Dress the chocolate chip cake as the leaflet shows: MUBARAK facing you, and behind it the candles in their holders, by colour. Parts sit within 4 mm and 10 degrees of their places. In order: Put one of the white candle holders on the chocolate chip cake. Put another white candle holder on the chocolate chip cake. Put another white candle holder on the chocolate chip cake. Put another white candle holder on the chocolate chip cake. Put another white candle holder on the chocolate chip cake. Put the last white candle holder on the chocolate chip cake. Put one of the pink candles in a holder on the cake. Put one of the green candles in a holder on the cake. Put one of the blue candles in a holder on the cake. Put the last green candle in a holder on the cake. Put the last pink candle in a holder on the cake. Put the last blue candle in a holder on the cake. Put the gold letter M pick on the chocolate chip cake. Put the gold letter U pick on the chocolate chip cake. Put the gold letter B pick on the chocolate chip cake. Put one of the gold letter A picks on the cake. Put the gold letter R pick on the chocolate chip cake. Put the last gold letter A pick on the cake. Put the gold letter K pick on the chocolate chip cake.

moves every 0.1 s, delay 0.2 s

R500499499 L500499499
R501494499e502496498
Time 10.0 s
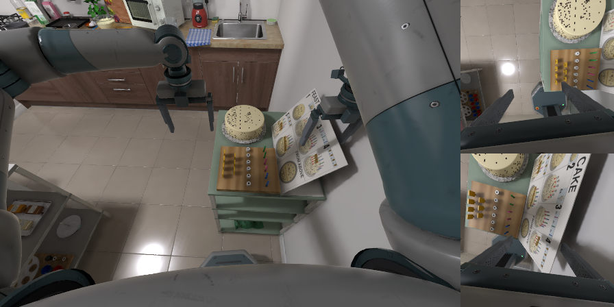C554 R576618348500600500600500506128e518493321 L462613358500600500600500506128e384541326

R501486498e506487493
R501473498e511474484
R501462498e513466477
R500460498e513466475
R500465499e509474479 L501499498
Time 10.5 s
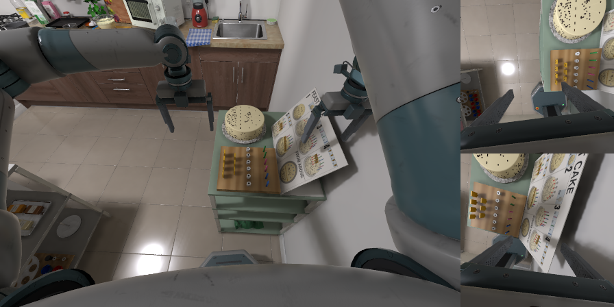C554 R576613347500600500600500506128e520489319 L462613358500600500600500506128e384541325

R500477499
R501487500
hold
R500497500
hold
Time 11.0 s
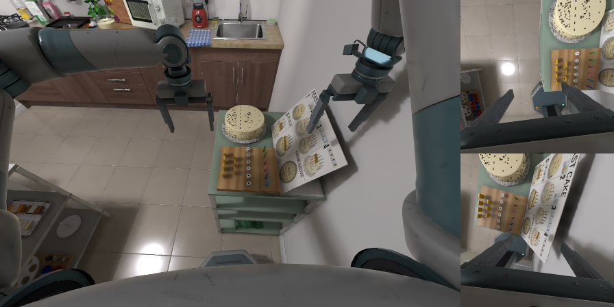C554 R576602348500600500600500506128e523478311 L462613358500600500600500506128e384541326

hold
hold
B500504496
B500509489
R500499499500500500500 B500499501
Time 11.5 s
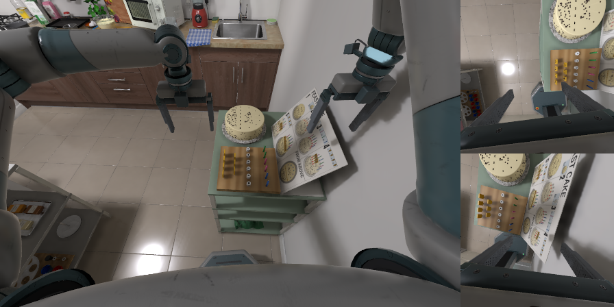C554 R576601347500600500600500506128e523478310 L462613358500600500600500506128e384541326

hold
hold
hold
hold
hold
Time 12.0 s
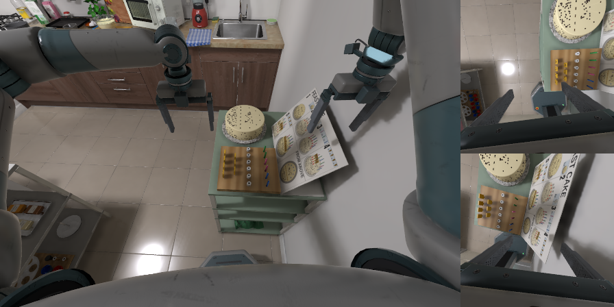C554 R576602347500600499600500506128e523478310 L462613358500600500600500506128e383541326

hold
hold
hold
hold
hold
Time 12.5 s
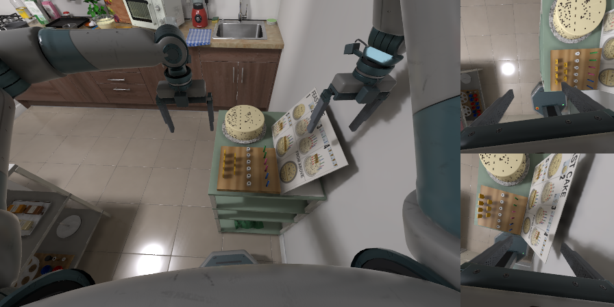C554 R576601347500600499600500506128e524478310 L462613358500600500600500506128e384541326

hold
hold
hold
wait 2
B500499502
B500496504
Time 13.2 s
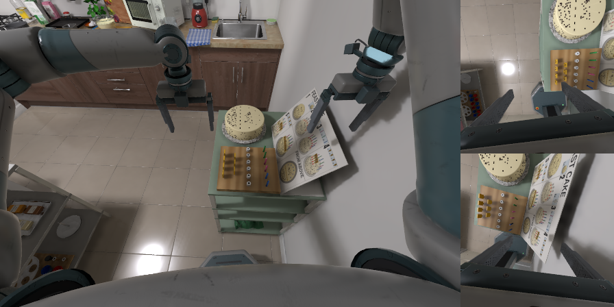C554 R576601347500600499600500506128e524478310 L462613358500600500600500506128e384541326

B500494506
B500495506
B500501499
Re506498501
Re511495499
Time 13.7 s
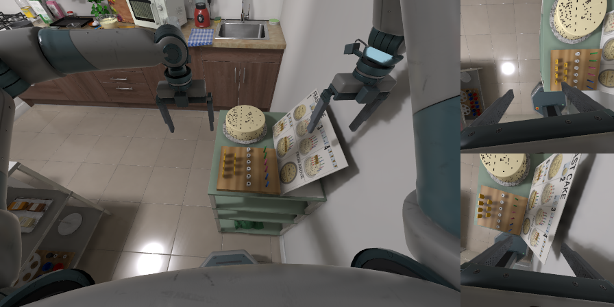C554 R576602347500600499600500506128e523478310 L462613358500600500600500506128e383541326

hold
hold
hold
hold
hold
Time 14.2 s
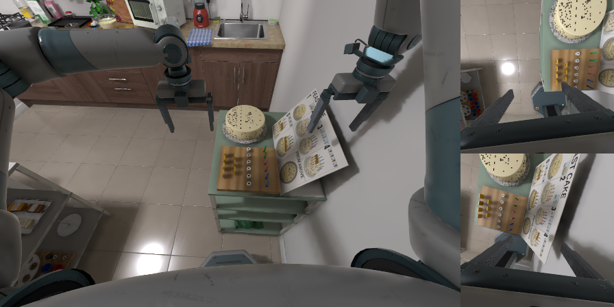C554 R576601347500600499600500506128e526476309 L462613358500600500600500506128e384541326

hold
hold
hold
hold
hold
hold
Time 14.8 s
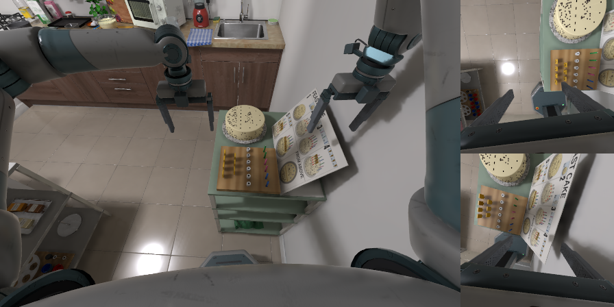C554 R576601348500600499600500506128e526476309 L462613358500600500600500506128e384541326

hold
B500502498
B500506492
B500513484
B500519477
B500526470
B501532463
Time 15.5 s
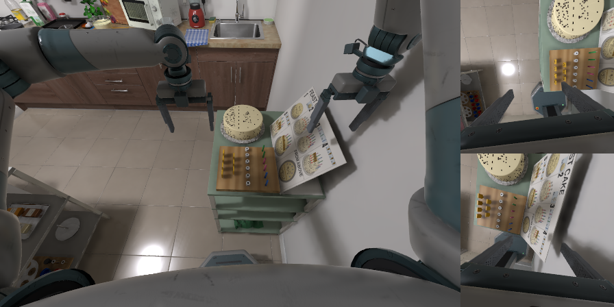C554 R576602348500600499600500506128e526476310 L462613358500600500600500506128e383541325

B501538455
B502542449
B502547443
B503552437
B503557431
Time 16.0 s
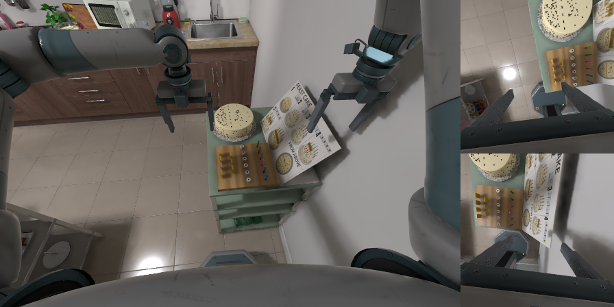C554 R576601348500600499600500506128e527476310 L462613358500600500600500506128e384541324

B504561427
B504564423
B504567419
B505569416
B505571414
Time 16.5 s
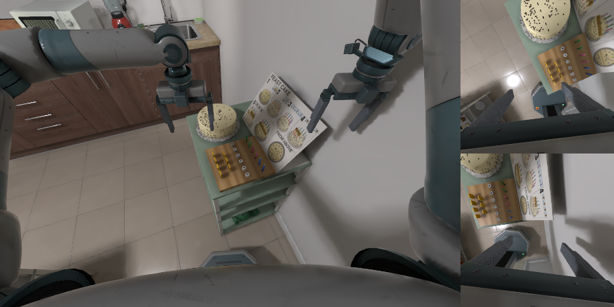C554 R576601348500600500600500506128e527476311 L462613358500600500600500506128e384541323

B505572413
B505573412
B506574411
B505574412
B505573413
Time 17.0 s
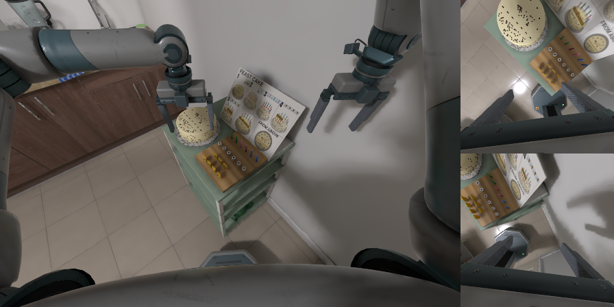C554 R576601348500600500600500506128e527476311 L462613358500600500600500506128e384541323

B505571415
B505569416
B505566420
R502500499 B504563423
B504560428
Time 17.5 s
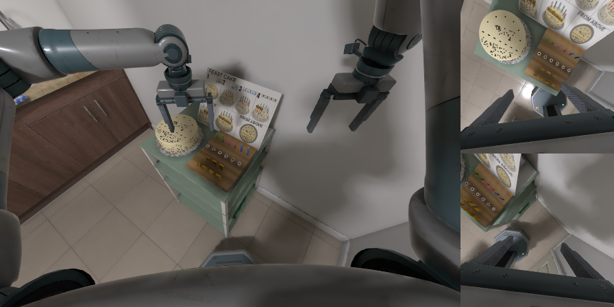C554 R576601348500600500600500506128e528476311 L462613358500600500600500506128e385541323

B503556432
B503551438
B502546444
B501542450
B501536456
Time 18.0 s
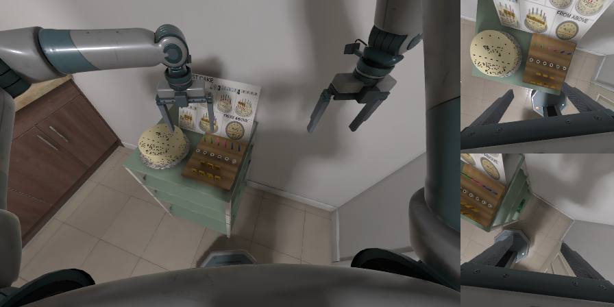C554 R577601348500600500600500506128e528476310 L462613358500600500600500506128e385541324

B501530463
B501524471
B500519478
B500512485
B500506493
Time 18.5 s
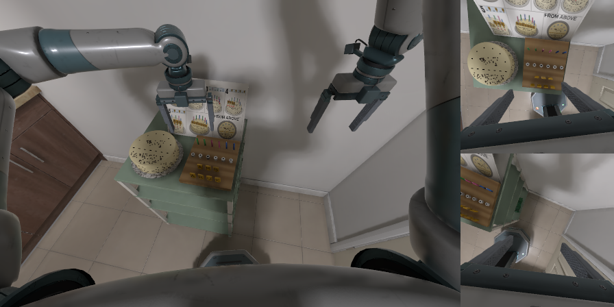C554 R577601348500600500600500506128e527476310 L462613358500600500600500506128e385541325

hold
hold
hold
hold
hold
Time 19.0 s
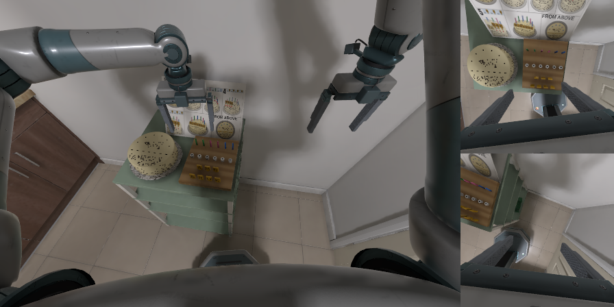C554 R576601347500600500600500506128e526476309 L462613358500600500600500506128e384541326

L496504502500493500460
L492509505500486500460
L489513508500480500460
L487515509500477500460
L487515509500476500460
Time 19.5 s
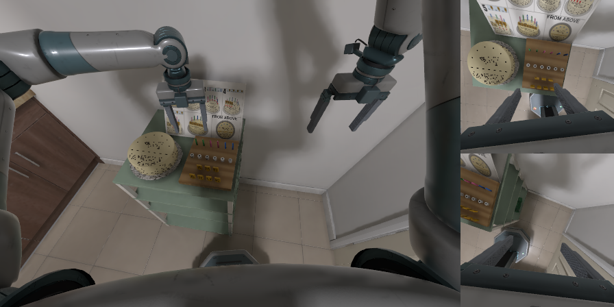C554 R576601347500600499600500506128e526476309 L461615359500600500599500515088e383541326

L487516509501476500485
L488516508501477500500
L488516508501477500500
L488516509500476500500e496508498
L488516509500476500500
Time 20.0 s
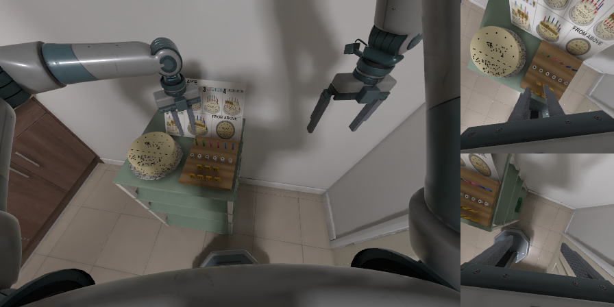C554 R576601347500600499600500506128e526476309 L455622363500600500588500548034e380546324

L489517508500476500500
L490517508500477500500
L490518507500477500500
L489518507500477501500
L490519507501476501500
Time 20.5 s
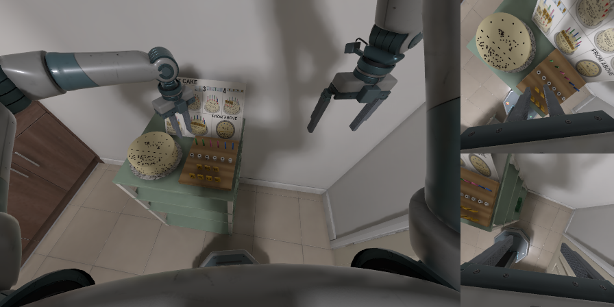C554 R576601347500600499600500506128e526476309 L450629367501600499567500575034e378549323

L491519506501476501500
L492520506501476500500e500510500
L492519506501477500500
L493520504500477500500
L494521503500479500500
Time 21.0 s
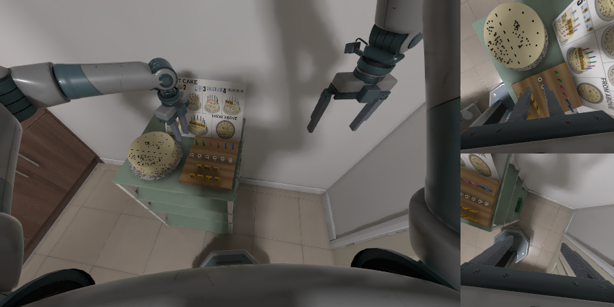C554 R576601347500600500600500506128e526476309 L446637371500600500537500593034e378554323

L496522503500485500500
L498521502
L499515500
hold
hold
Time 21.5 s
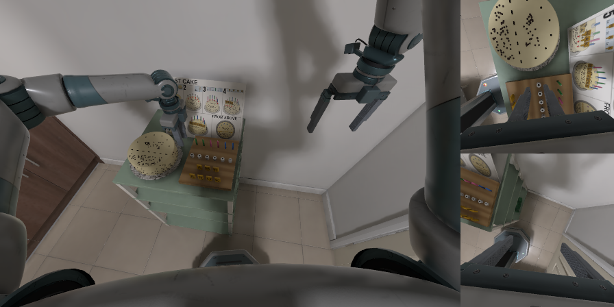C554 R576601347500600499600500506128e526476309 L444647372500600499515501599034e378559323

hold
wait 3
L502498498
hold
hold
hold
